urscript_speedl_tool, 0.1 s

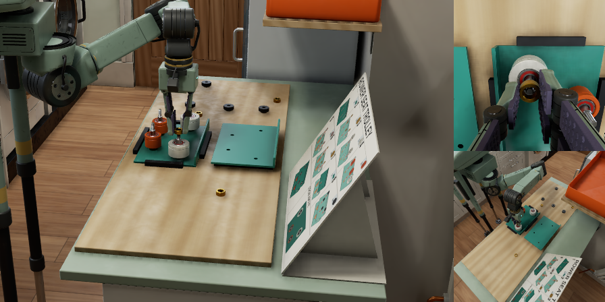R -97 694 1639, 0 100 0, -99 0 11, 18. Base. Camera 796, 1 42 91, 100 -2 0

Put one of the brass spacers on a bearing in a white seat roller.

speedl(in_tool([0.002, 0.001, 0.064, 0.00, 0.00, 0.00]), a=5)
rq_move(233)
set_base([0.000, 0.000, 0.00])
